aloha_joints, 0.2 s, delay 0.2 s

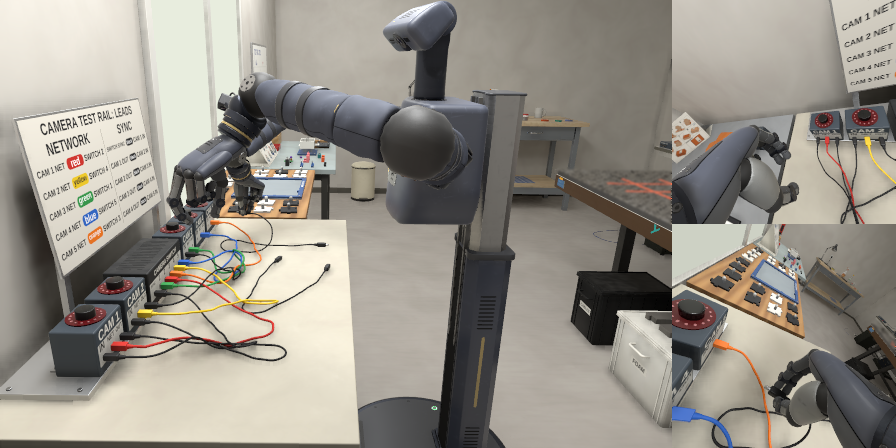R joints 102 33 -120 91 -95 101 -16, 534 -283 114, 6 -3 -100, -30 -95 1, 8, tips 15 36 124, 23 59 125, 7 59 125, -10 42 56, -22 42 51. L joints 130 72 -113 120 -109 87 -98, 495 362 301, 5 -6 -100, -82 -58 0, 33, tips 15 -22 124, 23 -71 125, 6 -71 125, -10 -40 66, -22 -39 59. Torso joints 679. Base. Camera 280 1162 544, -2 -95 -31, -100 1 1
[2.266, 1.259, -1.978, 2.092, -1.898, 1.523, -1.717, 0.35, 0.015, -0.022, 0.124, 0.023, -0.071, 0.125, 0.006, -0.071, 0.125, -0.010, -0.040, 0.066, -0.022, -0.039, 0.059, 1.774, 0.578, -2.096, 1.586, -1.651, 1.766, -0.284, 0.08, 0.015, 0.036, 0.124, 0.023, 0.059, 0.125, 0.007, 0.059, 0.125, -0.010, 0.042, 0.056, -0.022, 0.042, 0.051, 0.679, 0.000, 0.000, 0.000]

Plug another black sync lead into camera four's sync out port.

[2.266, 1.259, -1.978, 2.091, -1.898, 1.522, -1.717, 0.35, 0.015, -0.022, 0.125, 0.024, -0.070, 0.125, 0.006, -0.071, 0.125, -0.010, -0.040, 0.066, -0.021, -0.040, 0.058, 1.715, 0.556, -2.138, 1.519, -1.834, 1.591, -0.534, 0.00, 0.016, 0.050, 0.119, 0.022, 0.053, 0.123, 0.006, 0.053, 0.122, -0.011, 0.042, 0.057, -0.021, 0.042, 0.051, 0.679, 0.000, 0.000, 0.000]
